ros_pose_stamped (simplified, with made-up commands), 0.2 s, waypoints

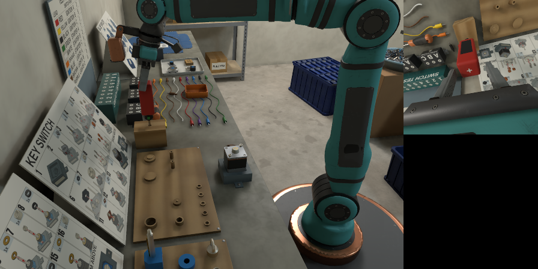R 599 -367 219, 25 -6 -97, 26 97 1, 62. Camera 791 529 596, -34 -77 -54, -91 41 -1
pose: {position: {x: 0.5991, y: -0.3667, z: 0.2190}, orientation: {x: 0.131, y: 0.983, z: -0.014, w: 0.130}}
gripper: {position: 0.0625}

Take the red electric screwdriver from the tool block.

pose: {position: {x: 0.5986, y: -0.3673, z: 0.1671}, orientation: {x: 0.126, y: 0.984, z: -0.018, w: 0.128}}
